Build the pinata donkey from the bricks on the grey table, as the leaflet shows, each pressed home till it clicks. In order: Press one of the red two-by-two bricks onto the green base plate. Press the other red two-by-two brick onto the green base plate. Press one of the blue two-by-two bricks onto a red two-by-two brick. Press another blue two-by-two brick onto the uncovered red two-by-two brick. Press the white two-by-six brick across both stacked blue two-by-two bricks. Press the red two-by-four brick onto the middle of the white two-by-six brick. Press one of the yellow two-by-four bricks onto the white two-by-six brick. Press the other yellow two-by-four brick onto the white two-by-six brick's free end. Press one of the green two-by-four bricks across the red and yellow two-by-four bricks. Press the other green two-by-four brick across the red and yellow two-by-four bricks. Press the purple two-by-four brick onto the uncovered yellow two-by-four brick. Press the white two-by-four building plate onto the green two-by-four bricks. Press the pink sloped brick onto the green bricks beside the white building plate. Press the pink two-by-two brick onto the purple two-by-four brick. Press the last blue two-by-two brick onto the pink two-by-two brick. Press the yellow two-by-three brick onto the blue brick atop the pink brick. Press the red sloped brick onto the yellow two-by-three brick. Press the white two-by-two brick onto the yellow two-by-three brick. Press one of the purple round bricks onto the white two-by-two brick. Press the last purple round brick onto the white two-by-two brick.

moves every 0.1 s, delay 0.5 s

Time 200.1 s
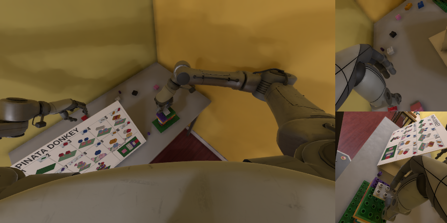C560 R495645337499600501420500440013t516531623i518572623m507548570r489545562e596585327 L378647328500600500444500417042t514478634i526420635m507420635r489457571e344537248

Re496520491
Re494530486
Re491533483
Re491526487
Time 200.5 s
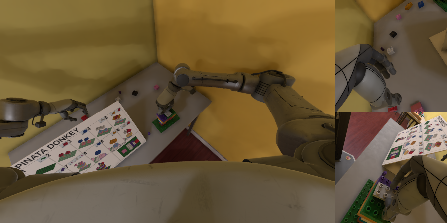C560 R496647336500600500422500437013t516531623i518572623m507548570r489545562e595586326 L378647328500600500444500417042t514478634i526420635m507420635r489457571e345537248

hold
hold
hold
hold
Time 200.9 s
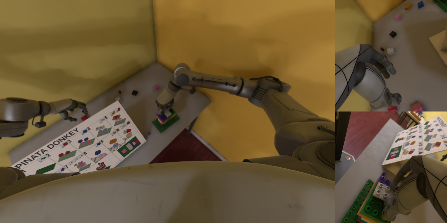C560 R496647336500600500422500437013t516531623i518572623m507548570r489545562e595593323 L378647328500600500444500417042t514478634i526420635m507420635r489457571e345537248

R501499499497501497500
R500499500493502494500
R499501501491502493500
R499503501492502493500
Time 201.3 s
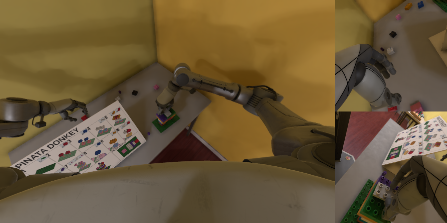C560 R496647337500600500422500437013t516531623i518572623m507548570r489545562e593599319 L378647328500600500444500417042t514478634i526420635m507420635r489457571e345537248

R500504500495502495500
R501503499
R501504498500500500500
R501504499
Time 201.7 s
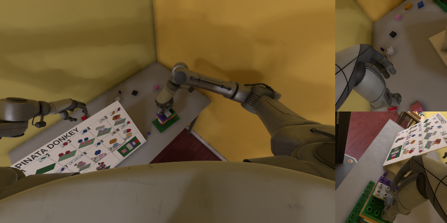C560 R496647337505600493421500438013t516531623i518572623m507548570r489545562e591598321 L378646328500600500444500417042t514478634i526420635m507420635r489457571e345537248

hold
R501501500
hold
hold
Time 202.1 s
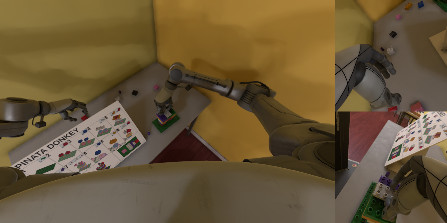C560 R496649336511599487420501440013t516531623i518572623m507548570r489545562e587598323 L378647328500600500444500417042t514478634i526420635m507420635r489457571e345536248

R502500499t500504499i500497500
R502499499500500501500t500501500i500499500
Rt500499500i500501500
hold
Rt500498500i500501500
Rt500498500i500502500
